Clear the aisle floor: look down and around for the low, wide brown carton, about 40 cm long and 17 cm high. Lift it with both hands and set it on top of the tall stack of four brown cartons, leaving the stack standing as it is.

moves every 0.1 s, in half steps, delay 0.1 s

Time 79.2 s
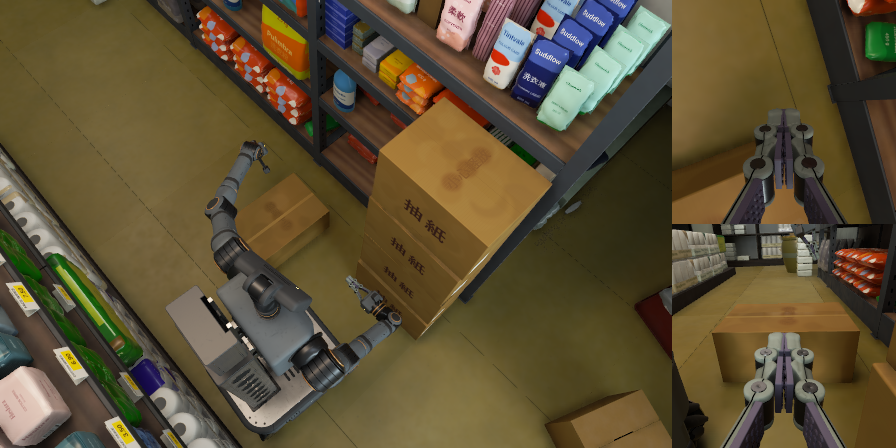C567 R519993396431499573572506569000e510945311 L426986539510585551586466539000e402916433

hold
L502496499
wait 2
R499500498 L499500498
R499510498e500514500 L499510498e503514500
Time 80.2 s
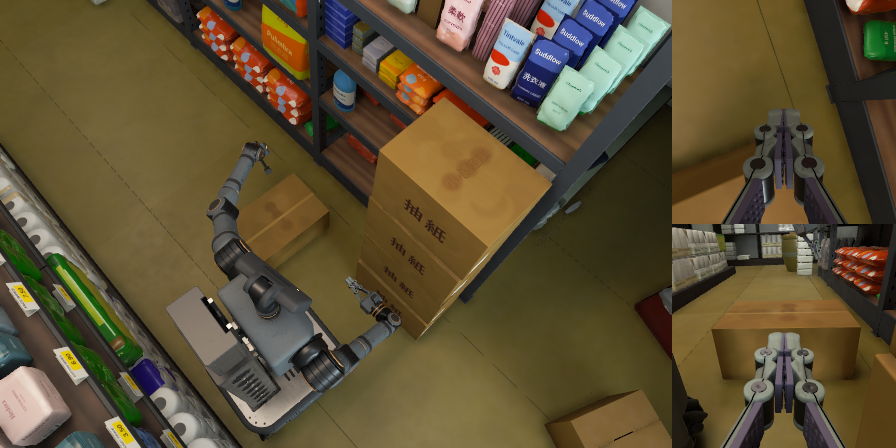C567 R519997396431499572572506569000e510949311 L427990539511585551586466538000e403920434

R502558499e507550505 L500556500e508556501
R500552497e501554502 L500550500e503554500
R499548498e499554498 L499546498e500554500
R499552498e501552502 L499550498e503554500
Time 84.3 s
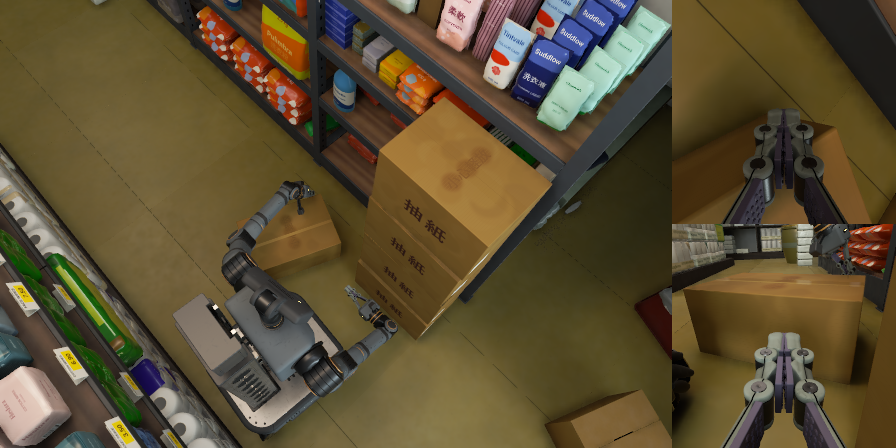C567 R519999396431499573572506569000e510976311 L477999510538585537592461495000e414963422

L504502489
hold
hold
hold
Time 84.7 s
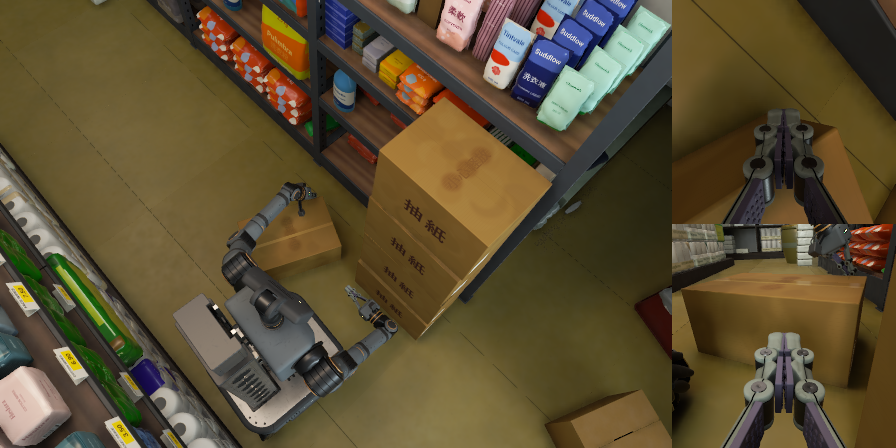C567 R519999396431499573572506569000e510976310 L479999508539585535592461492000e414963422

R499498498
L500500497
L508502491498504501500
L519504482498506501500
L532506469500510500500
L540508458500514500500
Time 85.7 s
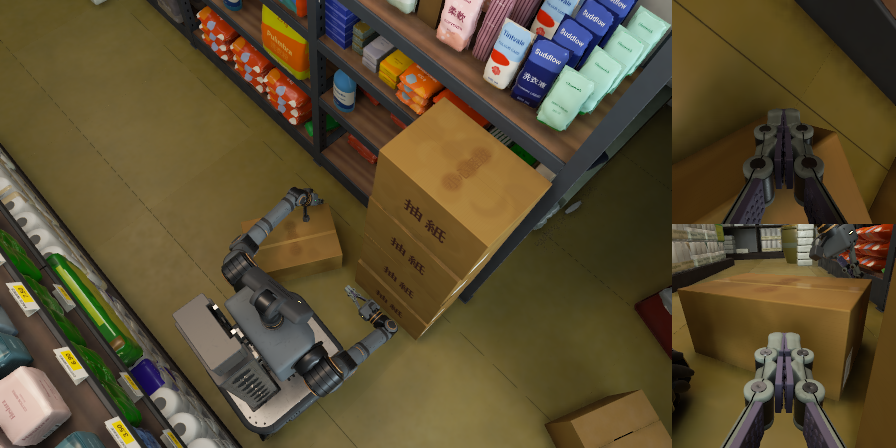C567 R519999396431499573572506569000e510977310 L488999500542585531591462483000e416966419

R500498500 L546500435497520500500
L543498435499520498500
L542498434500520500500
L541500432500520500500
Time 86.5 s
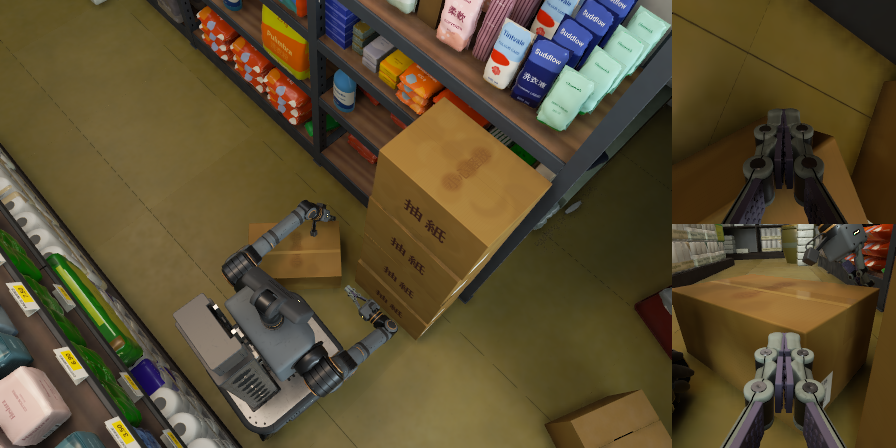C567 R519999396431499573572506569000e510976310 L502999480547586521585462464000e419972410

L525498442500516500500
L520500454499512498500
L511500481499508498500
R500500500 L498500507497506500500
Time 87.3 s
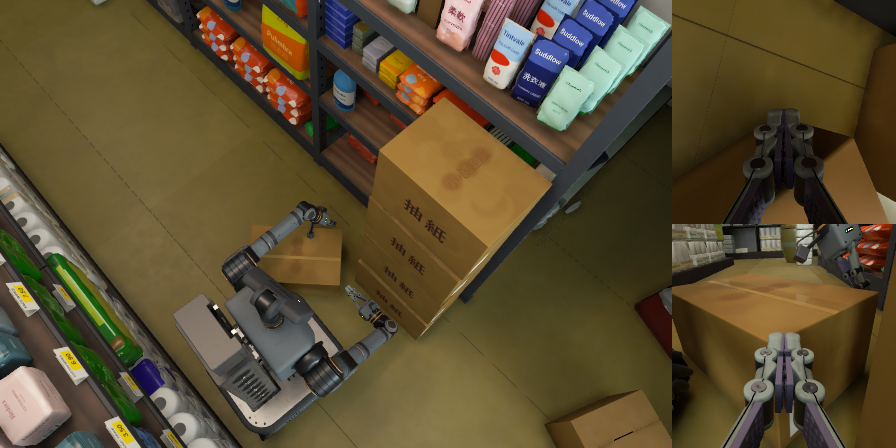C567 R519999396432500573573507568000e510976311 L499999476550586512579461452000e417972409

R502508503493502501500 L371480534493532501540
R504510505492504499500 L366480527494532499540
R504512505492504499500 L364480519494532499540
R504514505492504499500 L363480511493532498540
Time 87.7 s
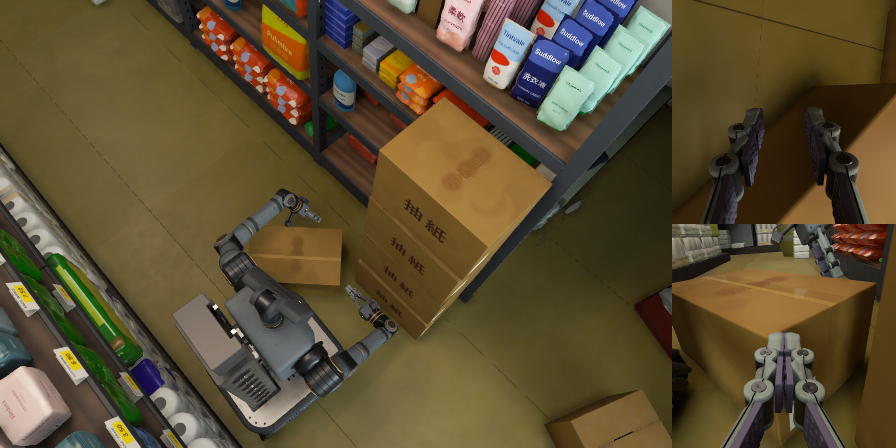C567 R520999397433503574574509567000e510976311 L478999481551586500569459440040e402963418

R505514506490506500500 L366480505492534499527
R506516508487506500500 L364480499492534499500
R506518508487506500500 L364480493493532498500
R506518508486506498500 L362482487495532497500
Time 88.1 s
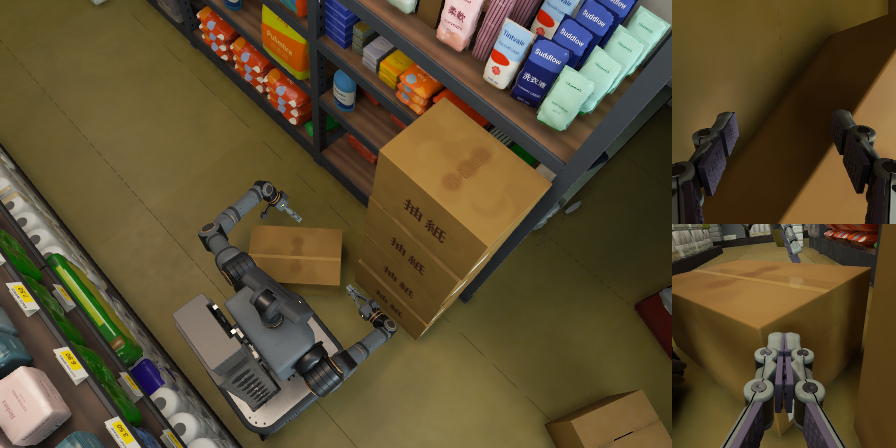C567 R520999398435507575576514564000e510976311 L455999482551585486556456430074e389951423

R506520508486506498500 L365484482495530497500
R506518508486506498500 L363488476495532497500
R505520509487506500500 L365492469495530497500
R503518508487506500500 L366496461495532497500
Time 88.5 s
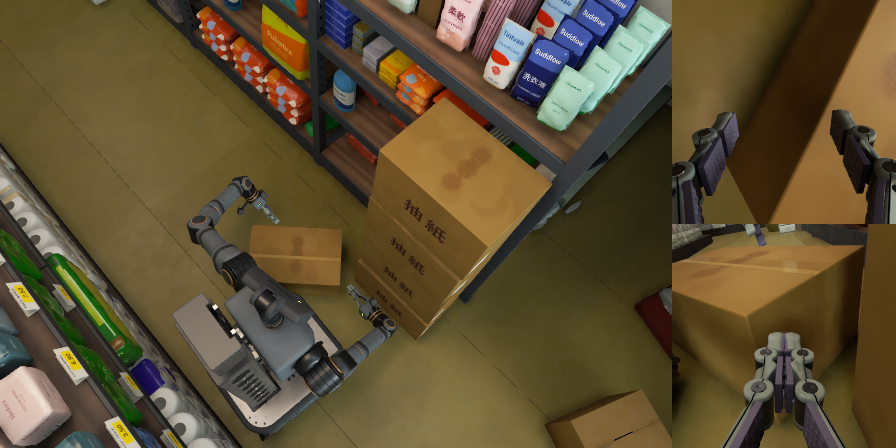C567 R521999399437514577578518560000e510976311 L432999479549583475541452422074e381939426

R502518509487506500500 L372502448496532495500
R501516507489506499500 L381510437498534494500
R498516507490506500500 L398526417499534493500
R495514507492504499500 L418540404501536489500
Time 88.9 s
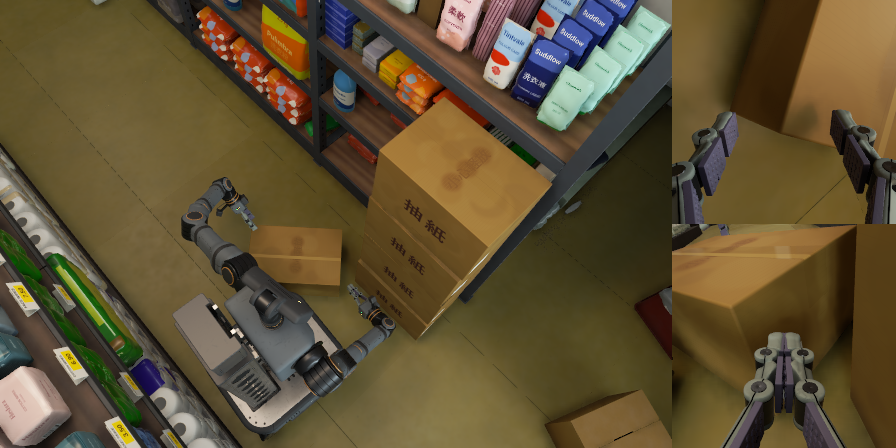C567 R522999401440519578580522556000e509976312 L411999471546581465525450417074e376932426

R491514505493504501500 L443554390501532489500
R490510503494502499500 L465560385503530488500
R490508503496502501500 L486560389504524489500
R492506503 L499554399505520491500
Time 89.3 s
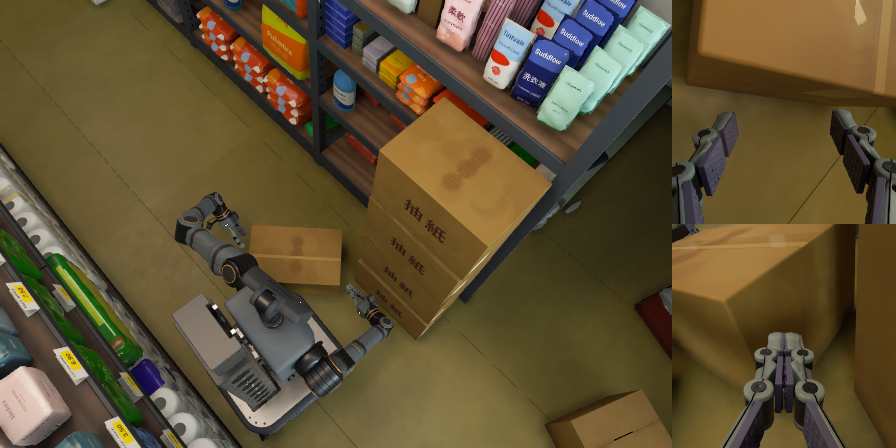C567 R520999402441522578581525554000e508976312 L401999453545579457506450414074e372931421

R492504503497500500500 L506542421505516493500
R494502502 L509528444503510495500
L506514469
hold
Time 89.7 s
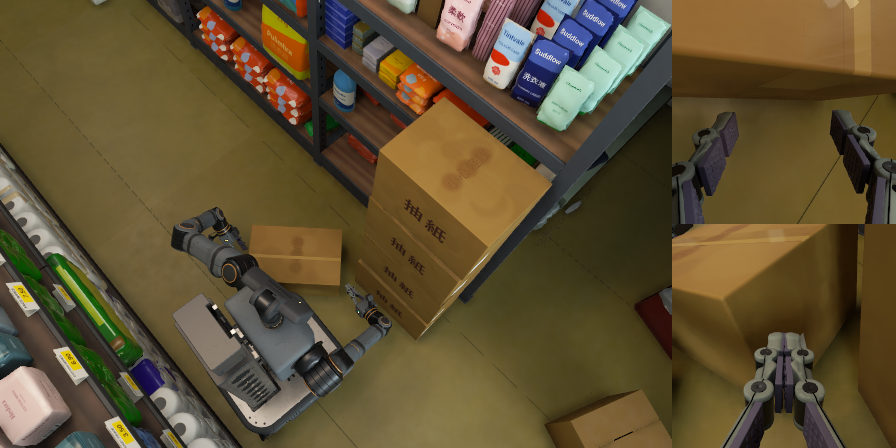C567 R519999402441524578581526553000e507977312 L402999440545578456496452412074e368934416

hold
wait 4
R498496501
hold
hold
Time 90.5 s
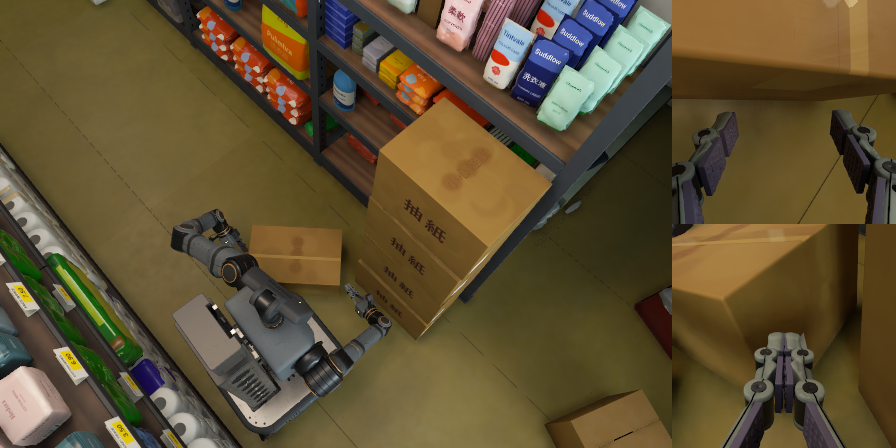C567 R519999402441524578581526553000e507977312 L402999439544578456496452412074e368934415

R500498500
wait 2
R497498502 L502496499505500496500
R493498508501500502500 L504494499508498491500
R489498512 L506492498513494484500
R487498516 L509492498518490478500
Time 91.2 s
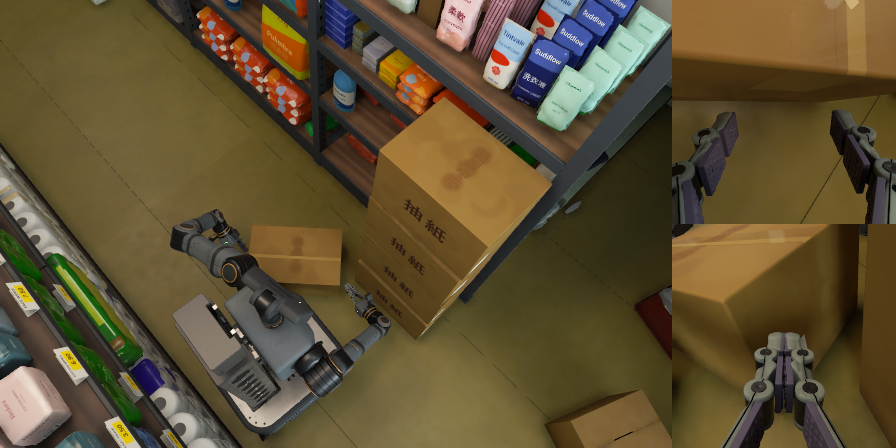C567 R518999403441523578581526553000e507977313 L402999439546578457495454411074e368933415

R484498515500500503500 L512492498522488473500
R485498517 L514492499522488473500
R484498518 L517492499518490478500
R484498518501500502500 L520492497513492487500
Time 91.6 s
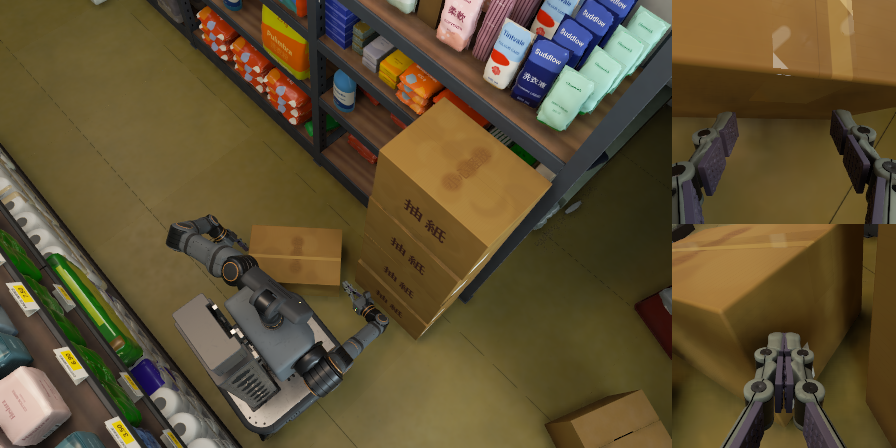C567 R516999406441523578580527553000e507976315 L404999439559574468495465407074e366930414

R486498514 L523492497
R489498512500500503500 L523494497503498498500
R491498505499496506500 L527494502500502497500
R492500499499494508500 L525496506500504497500
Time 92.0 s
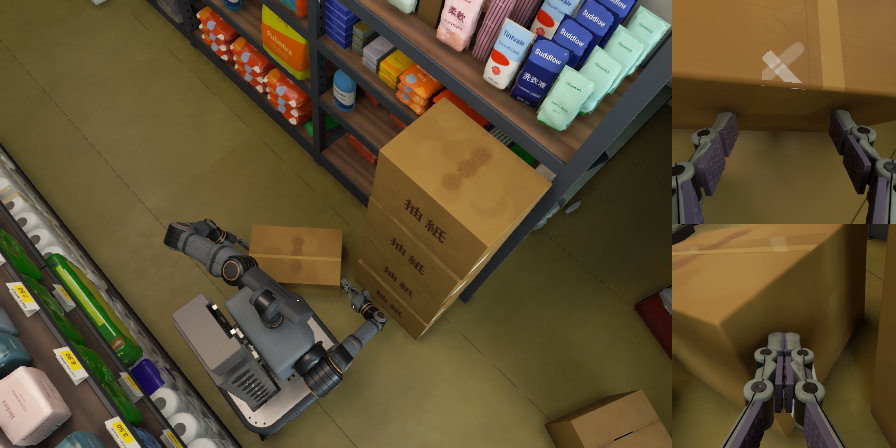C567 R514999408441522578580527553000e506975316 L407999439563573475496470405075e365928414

R489500486492492512500 L530496515500510497500
R488500472483490514500 L536496525500518497500
R482500455471490518500 L544496536499526496500
R476500447462488520500 L550494544499532496500
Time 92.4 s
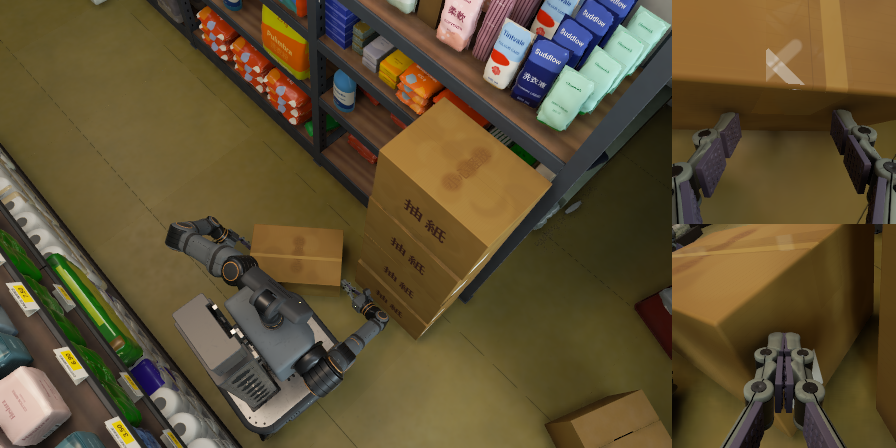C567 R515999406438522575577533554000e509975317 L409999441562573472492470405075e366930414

R472500446457490519500 L554496549499536496500
R468500446455490520500 L557496549499538496500
R465502449456492522500 L559496548501538494500
R461502451457492524500 L558496544500536497500
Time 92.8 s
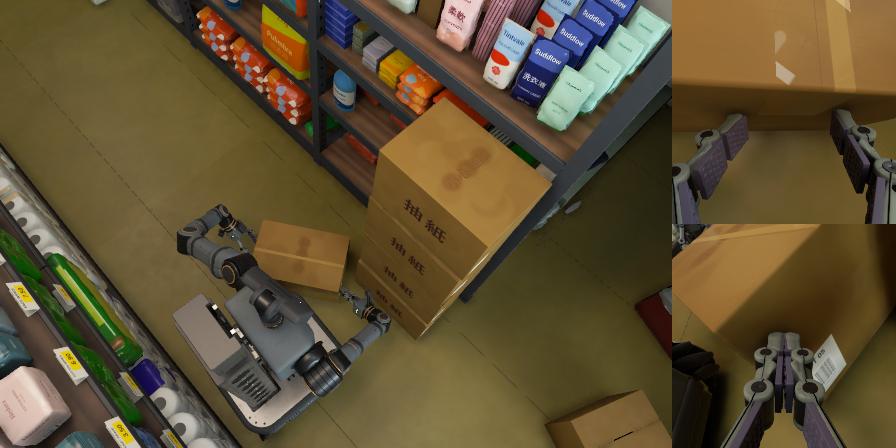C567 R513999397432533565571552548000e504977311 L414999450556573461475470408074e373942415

R464502457461492521500 L555496538499534496500
R464500465464492516500 L552494530499530496500
R469500476471492508500 L543494519499522496500
R473500488477494500500 L535494508499516496500
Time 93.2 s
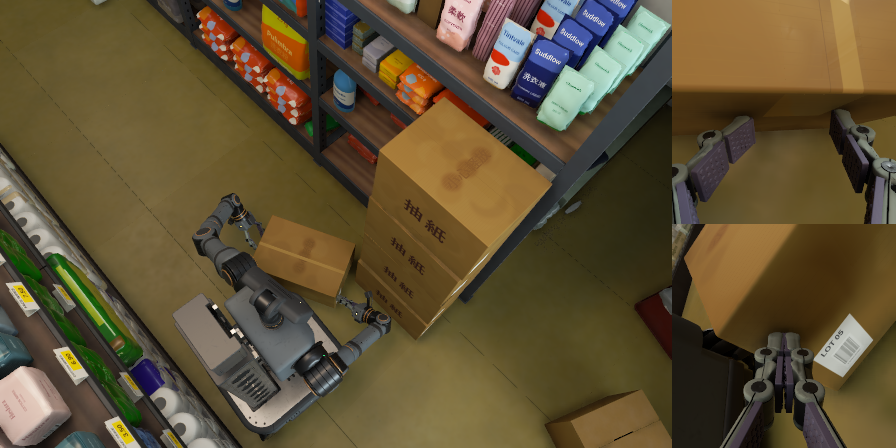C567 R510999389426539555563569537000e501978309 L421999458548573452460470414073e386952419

R476500496 L526494500
hold
hold
hold
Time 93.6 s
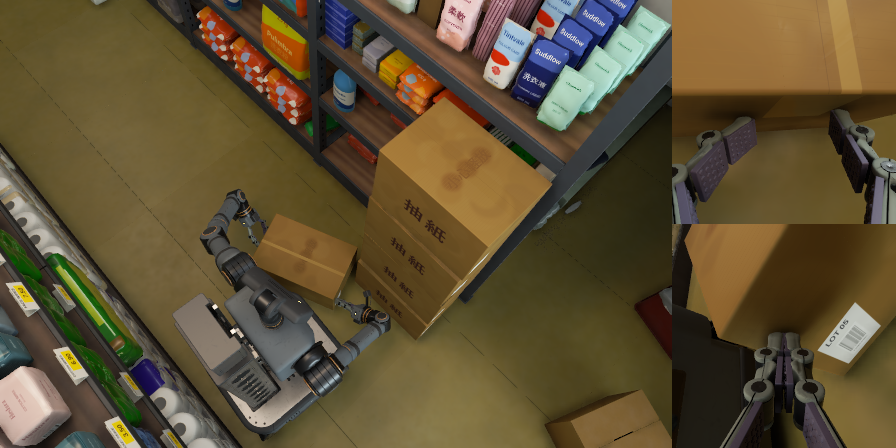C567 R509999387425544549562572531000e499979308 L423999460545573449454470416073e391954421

hold
R497502505503498498500 L508496494498502497506
R507502505509498495500 L503496498
R517502512520498489500 L500496503498500497500
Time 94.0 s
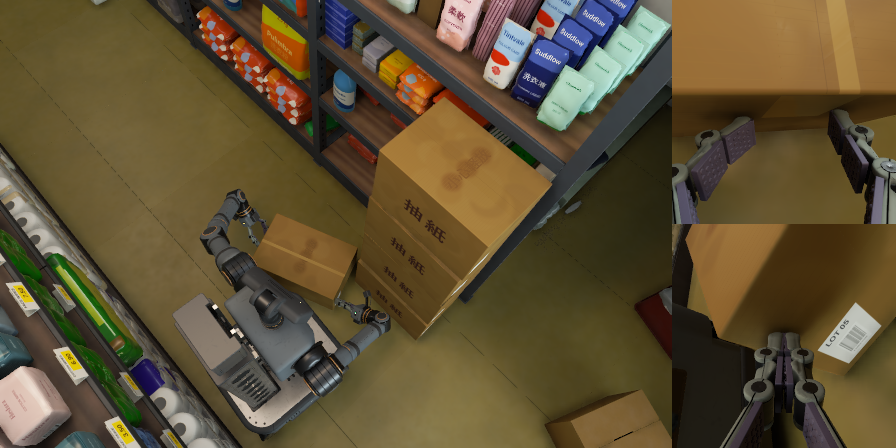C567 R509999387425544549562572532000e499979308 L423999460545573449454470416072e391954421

R525500516529500485500 L497496505498498497500
R529498520537500479500 L495498509499496498500
R526500523540500476500 L497498510500496500500
R521500527540498476500 L500498510500496500500
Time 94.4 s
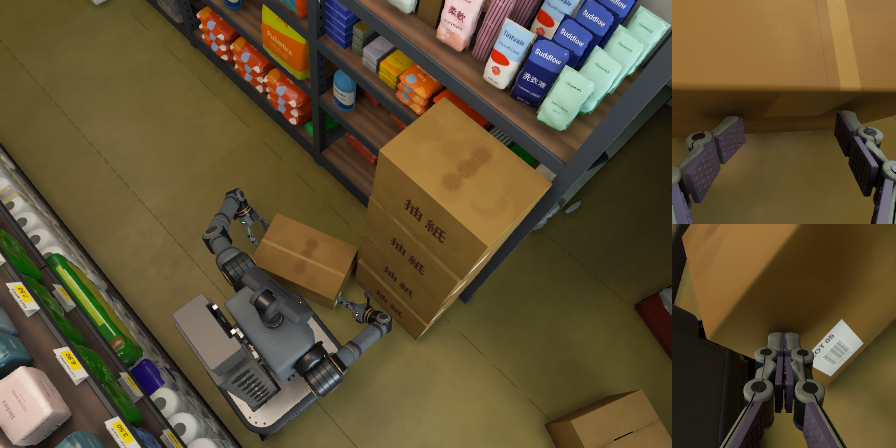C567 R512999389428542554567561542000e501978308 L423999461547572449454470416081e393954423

R518498529540498476500 L503498508500496500500
R515498529540500476500 L503498508500496500500
R514498530541500475500 L505498506500496500500
R514498530543500476500 L505498506500496500500
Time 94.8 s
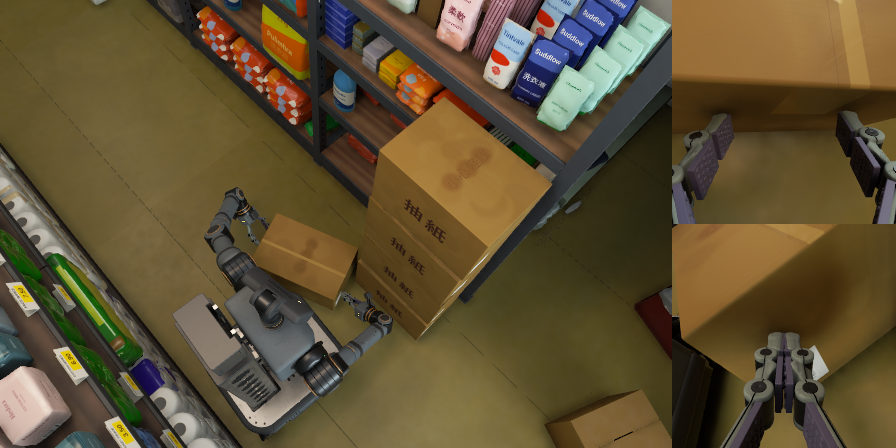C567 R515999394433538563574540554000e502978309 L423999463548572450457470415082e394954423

R514498530541500478500 L507498505501496502500
R514498530541500478500 L507500505501496502500
R511498530540500476500 L508498504500496500500
R508498529538500477500 L510498503
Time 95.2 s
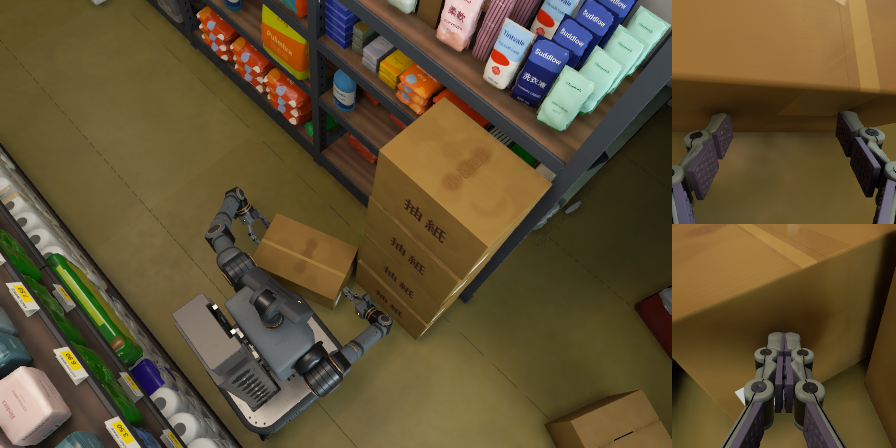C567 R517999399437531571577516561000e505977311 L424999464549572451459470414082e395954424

R502496529532498479500 L513498497
R493496526524498486500 L521498494502498499500
R485498522515500490500 L527498489
R478498517509500495500 L532498485
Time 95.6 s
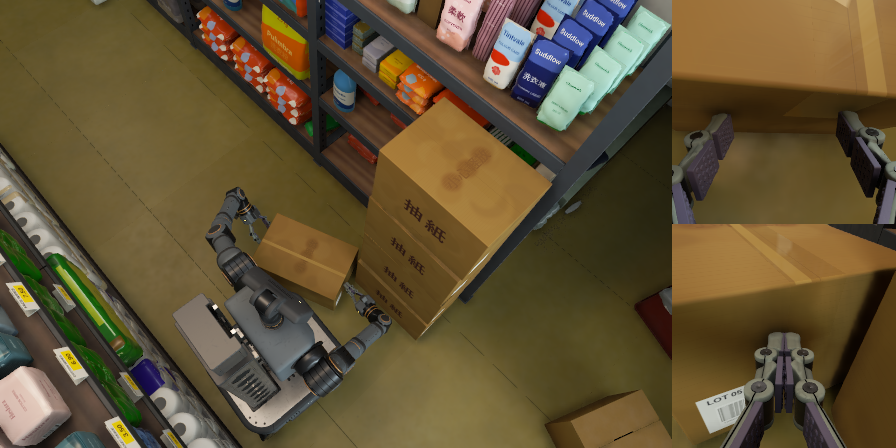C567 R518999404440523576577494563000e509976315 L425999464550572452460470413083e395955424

R471498518 L535498483
R470494516 L533494484
R470490516 L530490484
R471478515 L529480485
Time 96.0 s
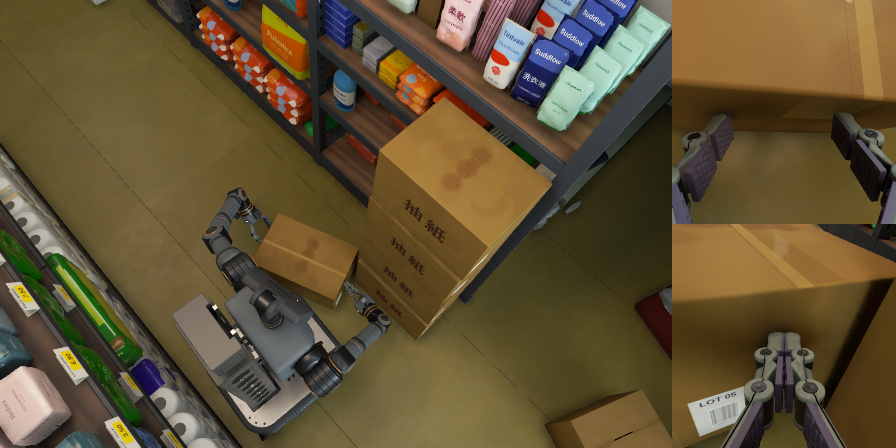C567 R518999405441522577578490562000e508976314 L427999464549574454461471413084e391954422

R472466517 L527468486496500495496
R474460518 L527464486
R474460518 L526464487497502492500
R474470518 L526474487
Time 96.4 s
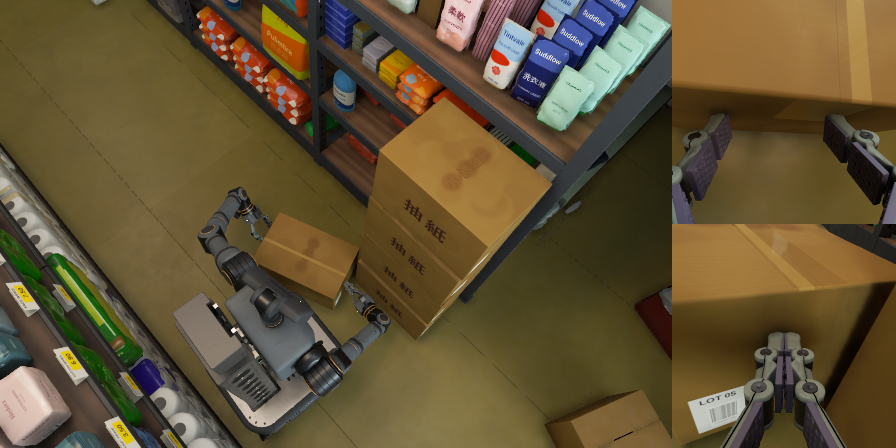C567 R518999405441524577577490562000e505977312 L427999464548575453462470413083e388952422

hold
hold
hold
hold
hold
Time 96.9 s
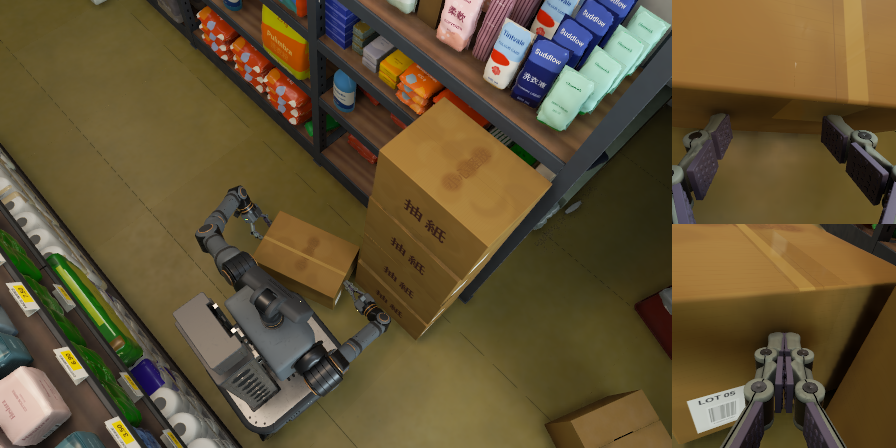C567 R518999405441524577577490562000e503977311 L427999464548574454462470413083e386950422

R474488518 L528490483
R472488520 L532490482
hold
hold
hold
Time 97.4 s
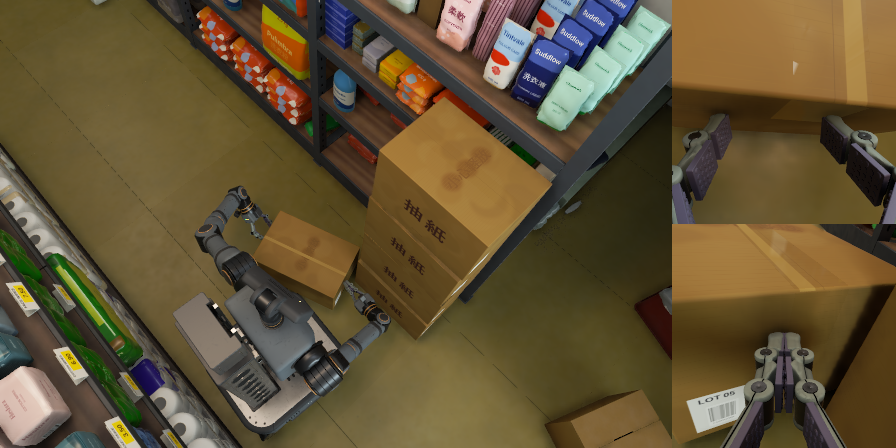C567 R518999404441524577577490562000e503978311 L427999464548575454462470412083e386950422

R471486521
R471482521 L528486483
R472476522e488488514 L528480483e506500495
R472468522e488478514 L528472483e506492495
R472460522e490468516 L529464482e509484495
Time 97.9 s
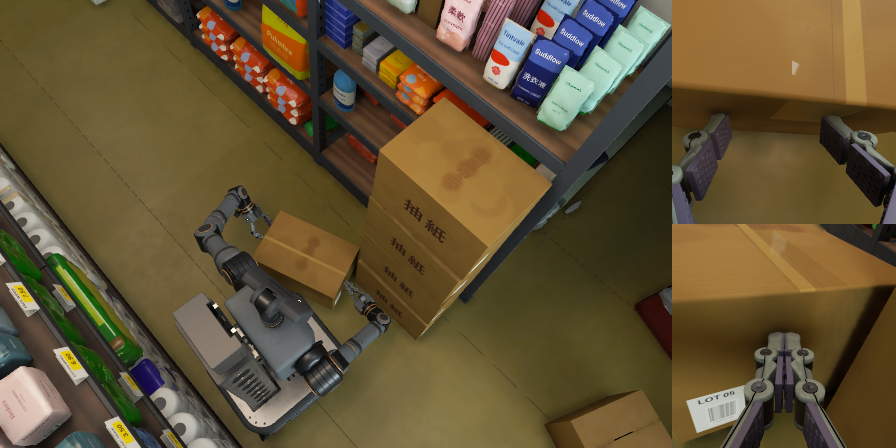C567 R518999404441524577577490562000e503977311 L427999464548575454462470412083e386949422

R472452522e488462514 L529456482e508476497
R471444521e488454514 L529448482e508468497
R471436521e488448514 L528440483e506460495
R471428521e484444512 L528432483e503452498
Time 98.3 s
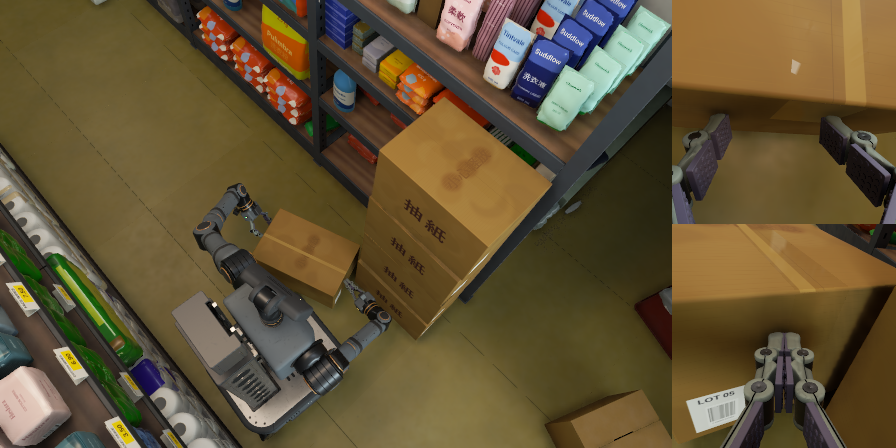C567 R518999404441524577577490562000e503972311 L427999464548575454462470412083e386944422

R472422522e482444512 L528424483e498446497
R472424522e483444511 L529426482e498448497
R472426522e484444512 L529428482e500450497
R472430522e487444513 L529436482e506456495
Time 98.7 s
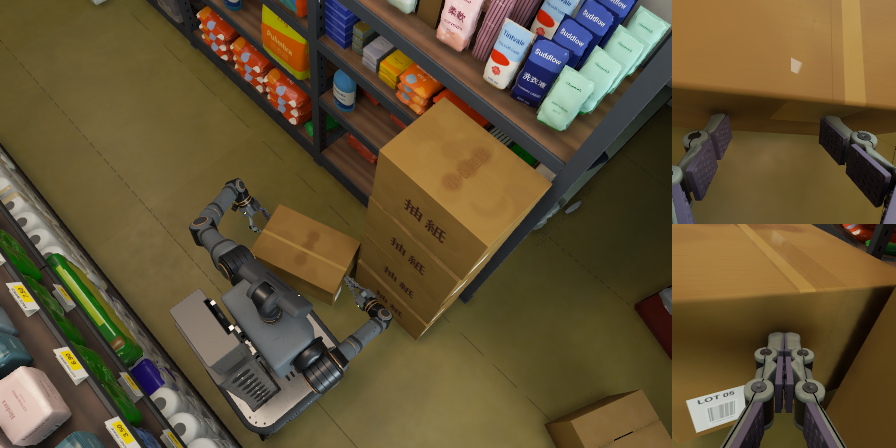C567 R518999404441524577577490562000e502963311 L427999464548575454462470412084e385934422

R472432522e488444514 L529436482e508458497
R472434520e488444514 L529438482e508458497
R472436520e490444516 L529438482e509460495
R472434520e488444514 L529438482e508458497
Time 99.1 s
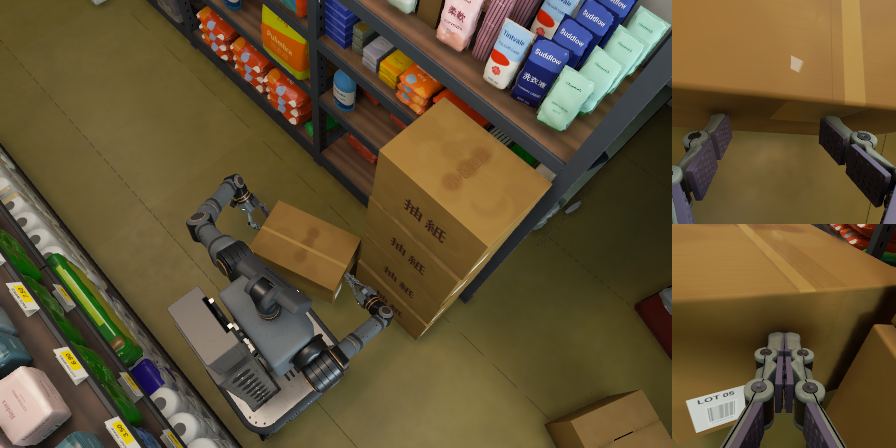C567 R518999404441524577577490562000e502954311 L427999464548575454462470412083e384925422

R471436521e490444516 L528438483e509460495
R472432522e488444514 L528436483e508456497
R471434521e488444514 L526438482e508458497
R473430521e486444514 L528434480e505456496
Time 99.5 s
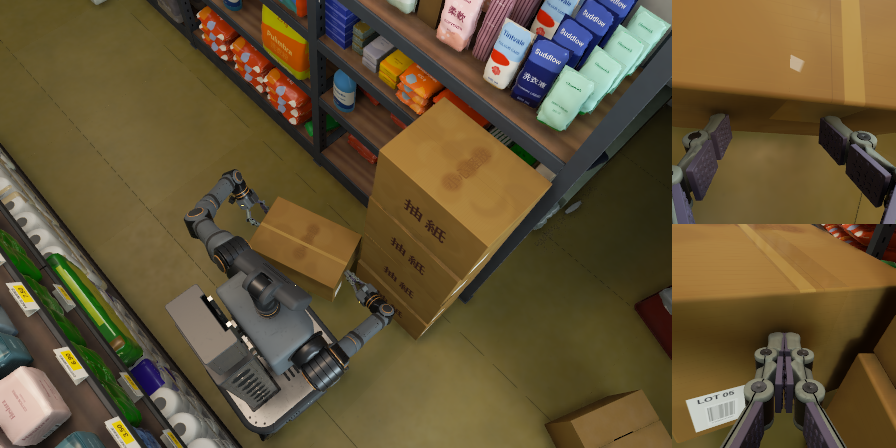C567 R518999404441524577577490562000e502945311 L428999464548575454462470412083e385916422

R472432520e488444514 L528436480e505456496
R473432521e488444514 L529436482e508458497
R472436520e490444516 L529438482e509460495
R472436520e490444516 L529438482e510460497
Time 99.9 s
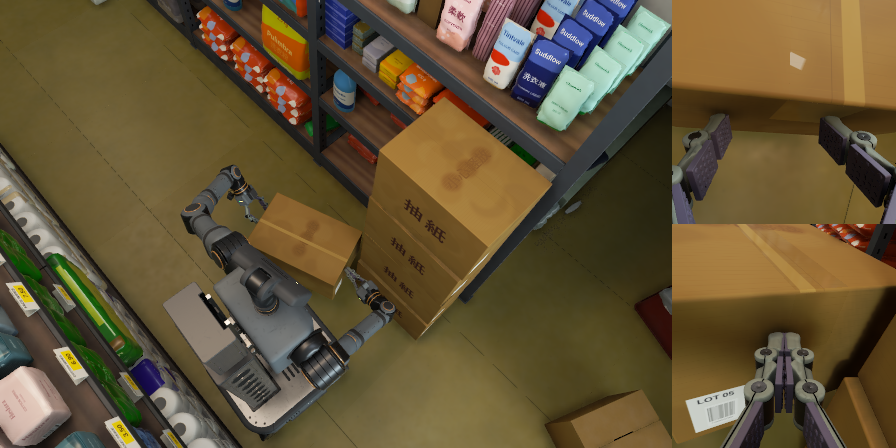C567 R518990405441524577577490562000e502936311 L427991464548575454462470412083e384907422

R472432520e488444514 L528436480e508456497
R471432521e488442514 L526436482e508456497
R471432521e490442516 L526436482e508458497
R471432521e488442514 L528434483e508456497
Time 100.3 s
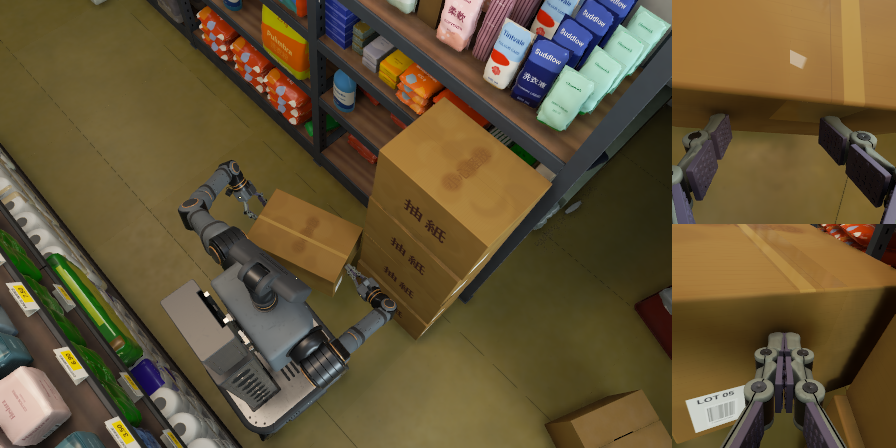C567 R518981404441524577577490562000e502927311 L427982464548575454462470412083e384898422

R473432521e490442516 L529436482e508458497
R473430521e488444514 L529434482e508456497
R472432520e488444514 L528438480e508458497
R472432520e488444514 L528436480e508456497
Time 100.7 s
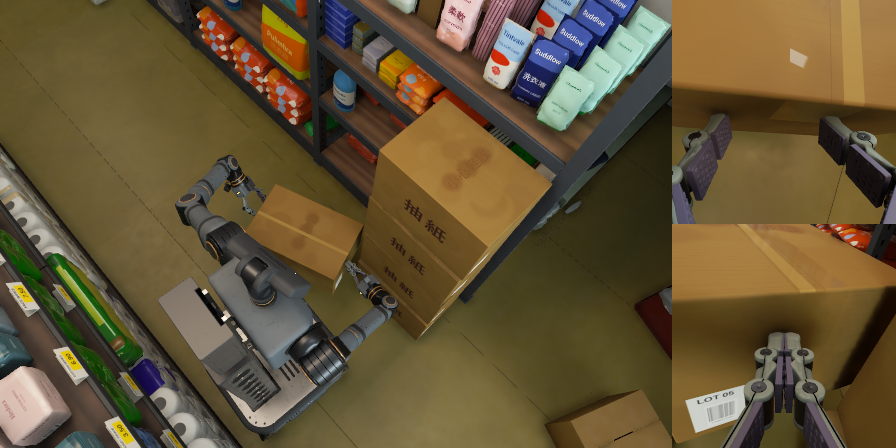C567 R518972405441524577577490562000e502918311 L428973464548575454462470412083e385889422

R472432520e488444514 L528436480e508456497
R472434520e490444516 L528438480e509458495
R472436520e490444516 L528438480e510460497
R472434520e488444514 L528436480e508458497
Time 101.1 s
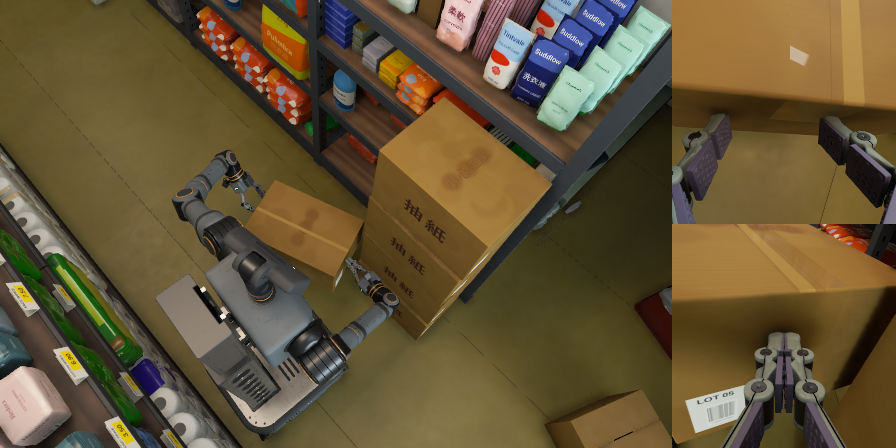C567 R518963405441524577577490562000e502909311 L427964464548575454462470412083e384880422

R472434520e488444514 L529436482e508458497
R472432520e487444516 L528434480e508456497
R472434520e490444516 L528436480e509458498
R472432520e488444514 L528436480e508458497
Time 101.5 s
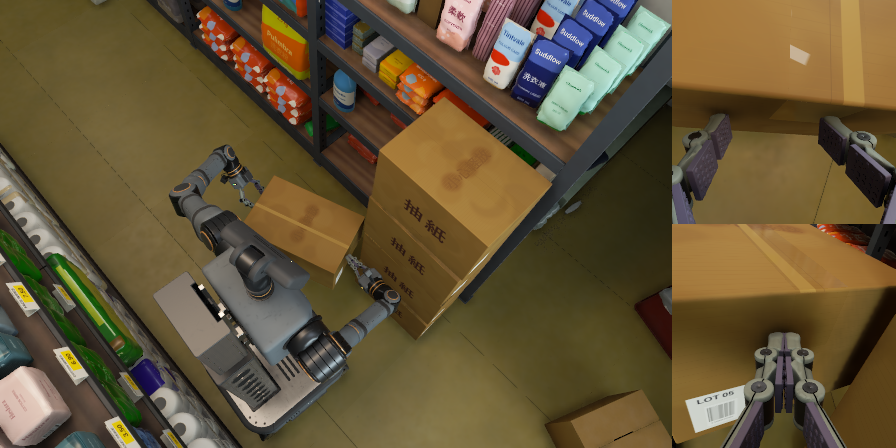C567 R518954405441524577577490562000e502900311 L428955464548575454462470412083e384871422

R472434520e490444516 L528438480e509458498
R472434520e490444516 L528438480e510460497
R472436520e490444516 L528438480e510460497
R472438520e491444517 L528442480e513462497
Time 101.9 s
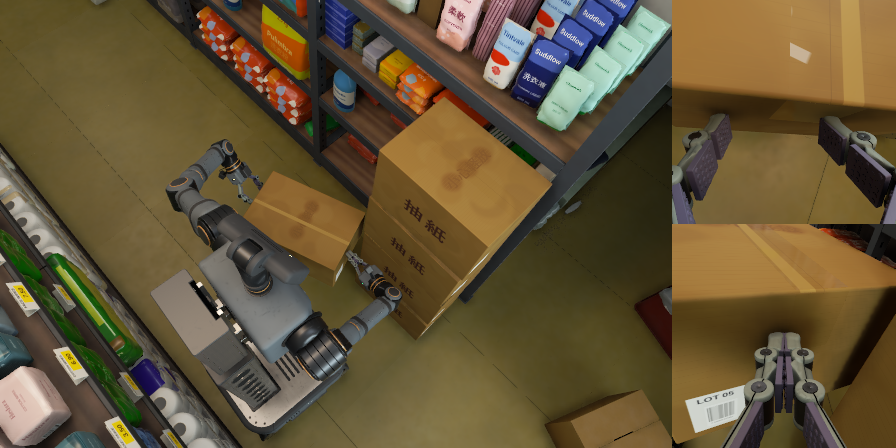C567 R518945405441524577577490562000e502891311 L427946464548575454462470412083e384862422

R472444520e495442519 L528448480e518468496
R472452520e495450519 L528456480e518476496
R472462520e494464518 L528464480e515484496
R472472520e490478516 L528474480e510494497
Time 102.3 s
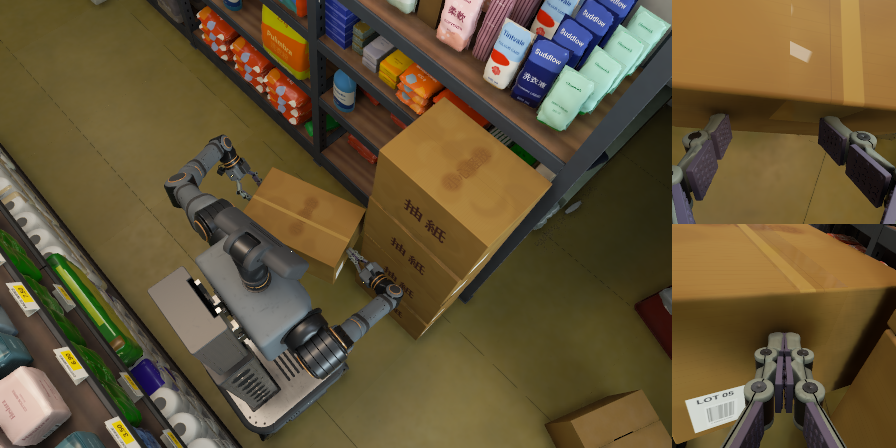C567 R518939405441524577577490562000e503882311 L427939464548575454462470412083e386854422

R472478520
hold
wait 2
R471482518 L528484480
R471478518e488488514 L528480480e509502498
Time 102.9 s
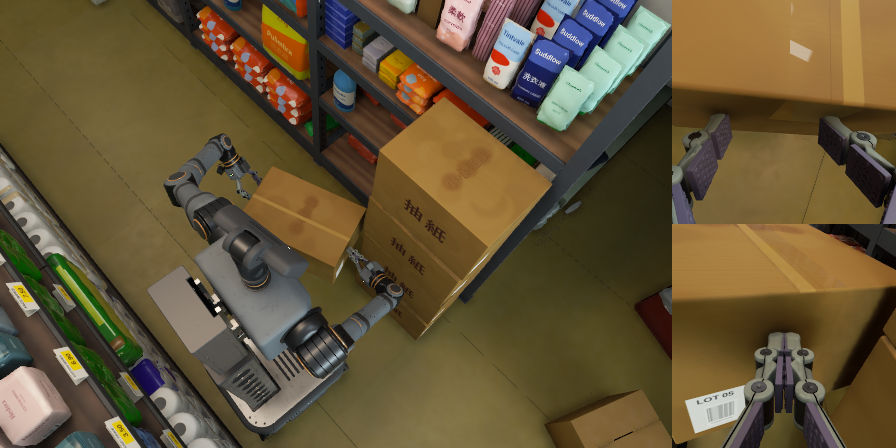C567 R518937405441524577577490562000e503880311 L427938464548575454462470412083e386852421

R471470518e490480516 L529472482e510494497
R472460520e490470516 L529464482e512486498
R472452520e490462516 L528456480e510478497
R472444520e490454516 L528448480e508468497
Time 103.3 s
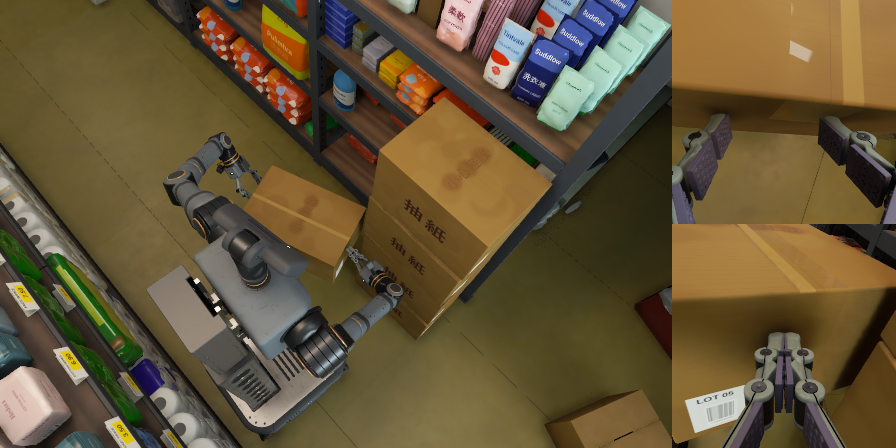C567 R518935405441524577577490562000e503878311 L428936464548575454462470412083e386850422

R472436520e490448516 L528440480e508460497
R472430520e486446514 L528432480e503454498
R472422520e482446512 L528424480e499448498
R471424518e482446512 L528426480e500450497
